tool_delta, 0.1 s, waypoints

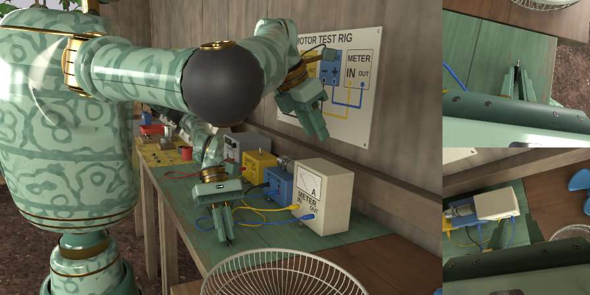R 198 151 694, 48 86 18, 35 0 -94, 34. L 13 388 688, 21 81 -55, -94 1 -34, 10. Base. Camera 406, 0 26 97, 100 0 0

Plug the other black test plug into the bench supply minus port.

R500500500500501500500 L514543473500500500490 B500500500
